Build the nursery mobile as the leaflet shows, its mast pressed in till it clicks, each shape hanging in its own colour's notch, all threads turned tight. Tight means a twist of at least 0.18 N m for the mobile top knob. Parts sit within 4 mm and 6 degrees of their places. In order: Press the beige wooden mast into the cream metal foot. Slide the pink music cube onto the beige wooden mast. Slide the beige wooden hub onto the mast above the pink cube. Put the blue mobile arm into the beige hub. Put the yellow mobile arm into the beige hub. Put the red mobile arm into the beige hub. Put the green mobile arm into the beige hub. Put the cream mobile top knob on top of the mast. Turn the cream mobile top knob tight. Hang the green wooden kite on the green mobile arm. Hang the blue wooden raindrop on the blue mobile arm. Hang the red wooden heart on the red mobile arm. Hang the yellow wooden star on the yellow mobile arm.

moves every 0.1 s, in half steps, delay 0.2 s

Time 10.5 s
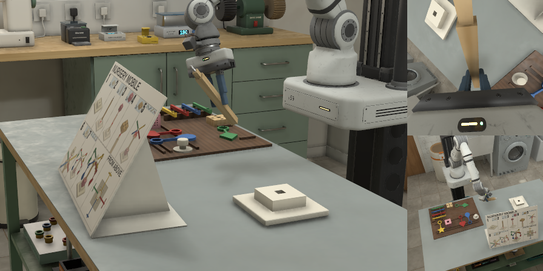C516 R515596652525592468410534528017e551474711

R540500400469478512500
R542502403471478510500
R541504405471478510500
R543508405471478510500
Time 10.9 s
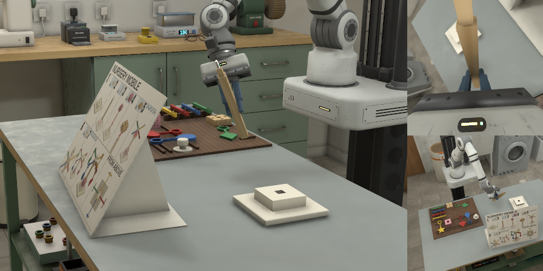C516 R524595631524585453405530505017e553476703

R541508405471478510500
R541508405471478510500
R541510405469478510500
R543512407469480510500
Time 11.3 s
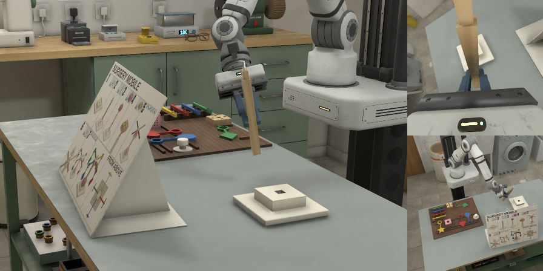C516 R534597608527575439404519481017e555483691

R540514411471480510500
R536512418473480510500
R528510437480486508500
R517506461487492503500
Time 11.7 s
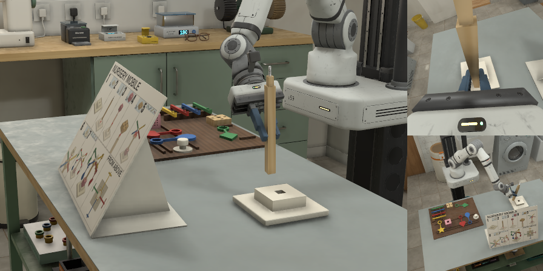C516 R543599588532563429407506464017e555492681

R508502481494496501500
hold
hold
hold
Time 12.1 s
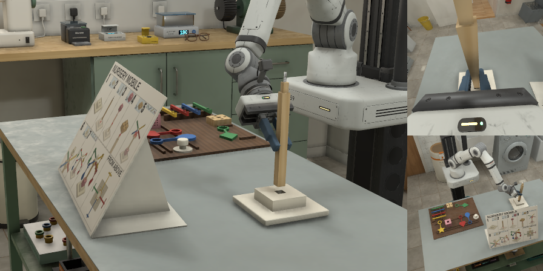C516 R546600581534558426409500458017e556496677

hold
R500504500
R502508500
R502510500
R502510500
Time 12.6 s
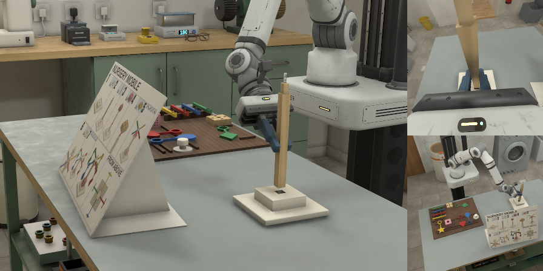C516 R546601581534558426409501458017e556496677

R502510500
R502510500
R500510502
R500510502
